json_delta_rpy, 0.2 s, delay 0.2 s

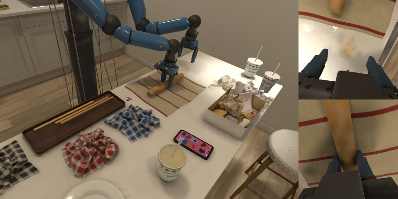R 532 139 947, 0 0 -100, 100 -1 0, 39. L 487 380 1017, 0 0 -100, -100 1 0, 94. Base. Camera 1044 -642 1560, -49 61 -63, 73 68 9

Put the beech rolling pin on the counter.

{"right": {"position": {"x": 0.1, "y": 0.1, "z": -0.9}, "grip": 0.68}}
